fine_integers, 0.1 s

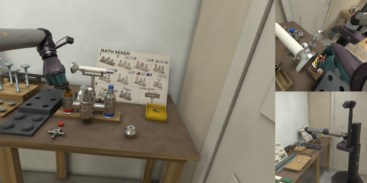R 585 166 130, 20 -30 -93, -77 -64 4, 6, tips 15 32 124, 15 61 125, 6 43 72, -10 41 64, -21 40 58. Base. Camera 35 -284 407, 90 23 -36, 29 -95 12
58515,16582,13027,26468,-12234,4618,569,1506,3163,12411,1546,6130,12531,640,4333,7231,-1005,4050,6418,-2112,3963,5830,0,0,0

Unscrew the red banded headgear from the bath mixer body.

58610,16548,12942,26585,-12004,4636,0,1607,3963,12211,1746,5130,12231,640,4333,6931,-1005,4050,6118,-2012,3963,5530,3,5,0
